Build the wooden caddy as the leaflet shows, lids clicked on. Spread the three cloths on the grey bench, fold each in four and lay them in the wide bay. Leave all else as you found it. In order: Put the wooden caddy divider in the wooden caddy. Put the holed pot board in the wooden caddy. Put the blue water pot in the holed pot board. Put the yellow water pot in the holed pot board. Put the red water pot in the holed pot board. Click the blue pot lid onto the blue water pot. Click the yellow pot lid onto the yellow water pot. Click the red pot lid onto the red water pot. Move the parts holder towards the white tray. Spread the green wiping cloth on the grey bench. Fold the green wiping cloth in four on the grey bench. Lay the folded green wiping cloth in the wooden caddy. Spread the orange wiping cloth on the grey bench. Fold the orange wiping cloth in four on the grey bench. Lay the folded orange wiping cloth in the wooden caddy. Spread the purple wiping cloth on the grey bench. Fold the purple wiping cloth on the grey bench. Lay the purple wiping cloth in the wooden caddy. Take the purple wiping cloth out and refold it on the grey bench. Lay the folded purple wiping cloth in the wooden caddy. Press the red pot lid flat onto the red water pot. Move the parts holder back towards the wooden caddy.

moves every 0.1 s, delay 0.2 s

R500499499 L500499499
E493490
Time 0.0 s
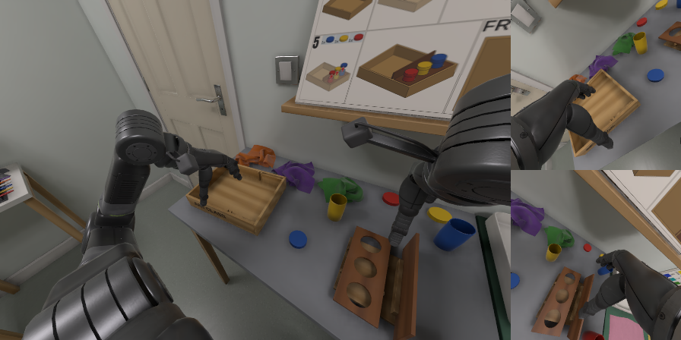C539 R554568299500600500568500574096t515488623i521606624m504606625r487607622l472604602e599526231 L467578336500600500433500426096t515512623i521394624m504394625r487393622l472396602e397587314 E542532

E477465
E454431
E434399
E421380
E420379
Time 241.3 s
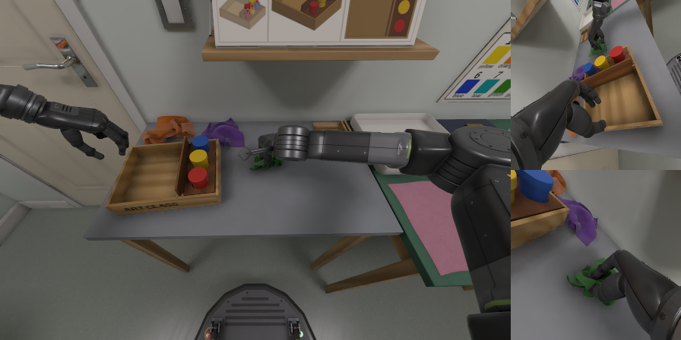C552 R507613351497600509475490596006t514534625i523551626m506558625r491541557l479541552e590557300 L405583333500600500409500459035t515478624i524429625m506428625r490460566l478461559e364551253 E500542

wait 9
R501495498
R501490497
R501483497i499494498
R501477495
R501474493501498500500
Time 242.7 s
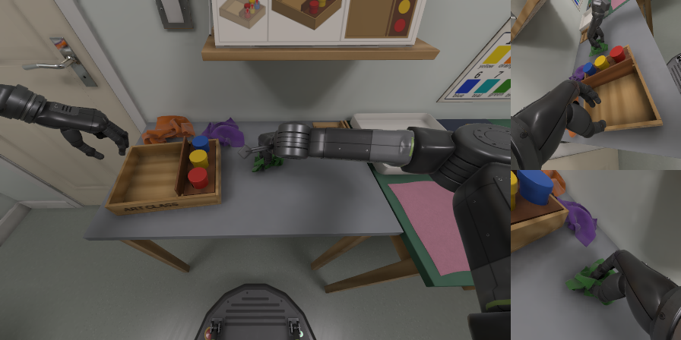C552 R507611351498600509475491596003t514535624i523551626m507555624r490543556l478542551e590555300 L405583332500600500409500459035t515478624i524429625m506428625r490460566l478461559e364551252 E500542

R502476490502496501500
R505478487503496501500
R507479485504496501500
R508480483504495501500
R508480482504495501500
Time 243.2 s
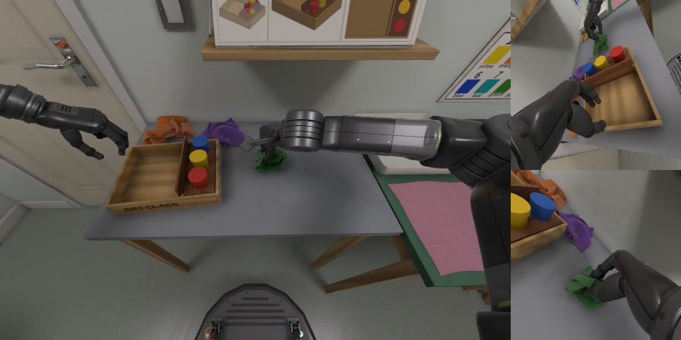C552 R507600347496599511471488595003t514535624i524550626m507555624r490543556l478542551e594550298 L405583332500600500409500459035t515478624i524429625m506428625r490460566l478461559e364551252 E500542

R508480482503495501500
R508480482503495502500
R509479484504495503500
R509478486506495503500
R508477487507495503500
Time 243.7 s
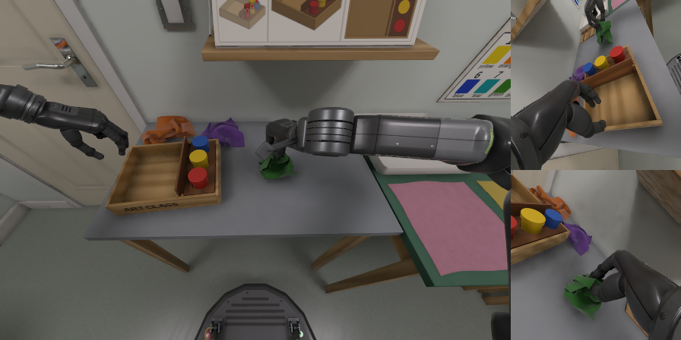C552 R511589338492598518463480591002t515535624i524551626m507555624r490543556l478542551e602546292 L405583332500600500409500459035t515478624i524429625m506428625r490460566l478461559e364551252 E500542

R507477487507495504500
R507477488507494504500
R508478489507494504500
R508477489507495504500
R508477489507495505500
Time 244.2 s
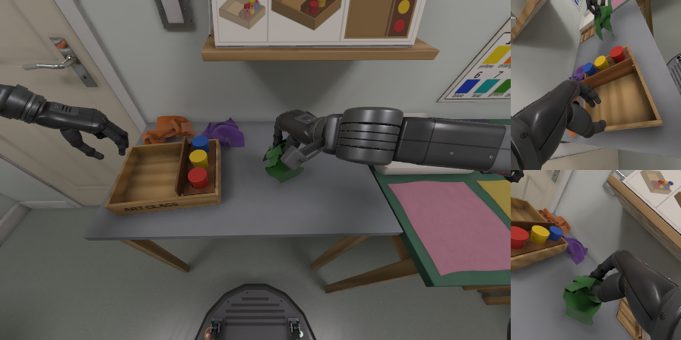C552 R514579333485595528457468584002t515535624i524551626m507555624r490543556l478542551e611544285 L405583333500600500409500459035t515478624i524429625m506428625r490460566l478461559e364551253 E500542

R507476489507494505500
R507477491507494504500e515495481
R506481493506496503500
R505486495504497502500
R503492497
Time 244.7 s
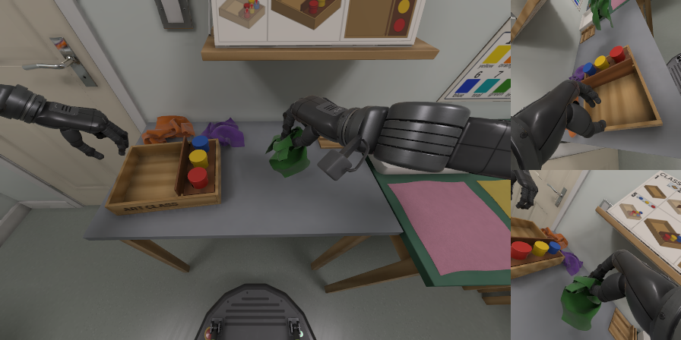C552 R517567328475589538452454575002t515535624i524551626m507555625r490543556l478542551e619543275 L405583333500600500409500459035t515478624i524429625m506428625r490460566l478461559e364551253 E500542

hold
hold
R501499499500500501500
hold
hold
hold
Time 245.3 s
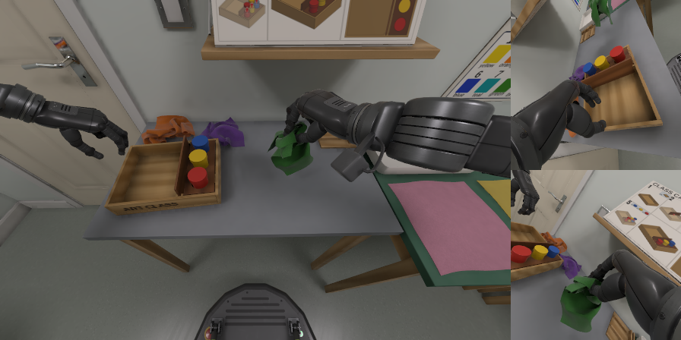C552 R518563327472587541451451572002t515536624i524551626m507555625r490543556l478542551e621542272 L405582332500600500409500459035t515478624i524429625m506428625r490460566l478461559e364551253 E500542

hold
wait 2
R501497499 L501496499
R501490498e498502501 L501489498e501498500
R500482497501500500500e497500500 L501481498501500500500e503495501
R501475497e497494498 L501475498e504489501
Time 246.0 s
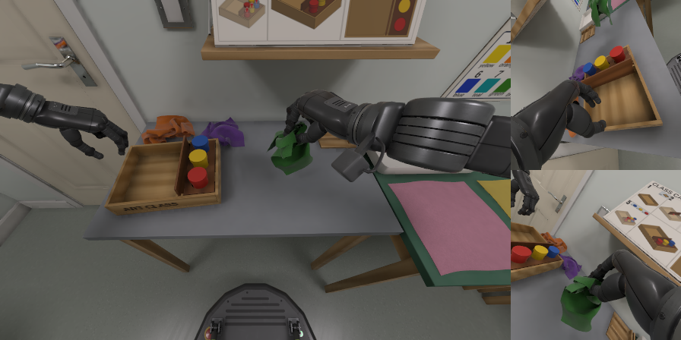C552 R518563327472587540451451572002t515536624i524551626m507555625r490543556l478542551e621542272 L405582332500600500409500459035t515478624i524429625m506428625r490460566l478461559e364551253 E500542

R501471498e496489498 L500471498e505487503
R501473499e496487498 L501472499e505487504
R501478500e497487497 L501477500e505486503
R501480500e497486496 L501480500e504486502
R501479499e497485497 L501478500e504485502
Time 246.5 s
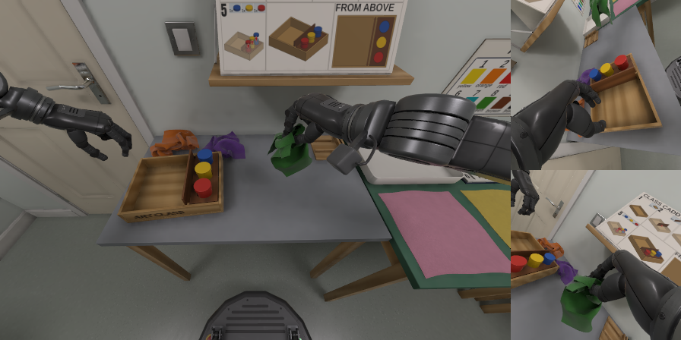C549 R518562332472587541451450571002t515536624i524551626m507555625r490543556l478542551e619549277 L405581338501600501409501459035t515478624i524429625m506428625r490460566l478461559e366557260 E500542

R501482499e498487497 L501482499e504487501
R500482499e497488497 L501482499e504488501
R500479500e497486497 L501479500e505487502
R501478500e497485497 L500478500e506486503
R502481500e497487497 L501481499e506488503
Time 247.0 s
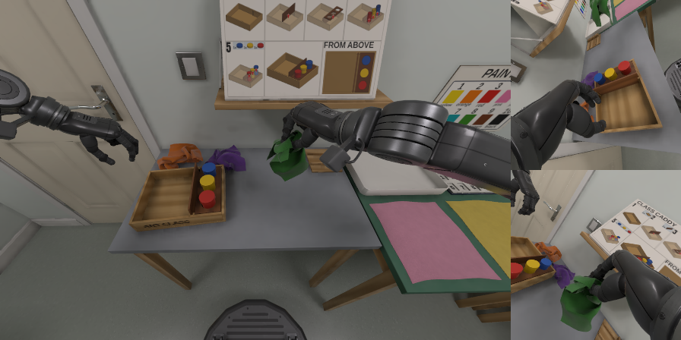C546 R518564339472587541451450571002t515536624i524551626m507555625r490543556l478542551e618555282 L405584345500600501409501459035t515478624i524429625m506428625r490460566l478461559e368563267 E500542

R501486500e498490497 L501486499e506490502
Re497498499 L501493500e505498503
R501498500499500500500 Le504503504
L501500499499500500500
hold
